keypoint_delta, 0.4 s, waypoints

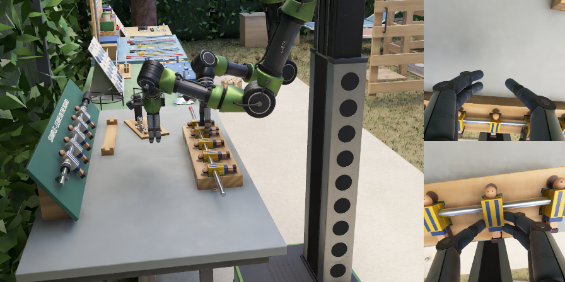R -38 615 1816, -2 100 2, -12 -2 99, 26, tips 0 -22 145, 12 22 147, -12 20 146. L -211 589 1658, 0 100 0, -14 0 99, 38, tips 0 28 145, 12 -27 147, -12 -27 146. Base. Camera 1514, -1 35 94, 100 3 0

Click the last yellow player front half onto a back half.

R499506501500500513503501485t500507498i500492497m500494498 L500500501500500504501500495t500500500i500499501m500500501 B500500499
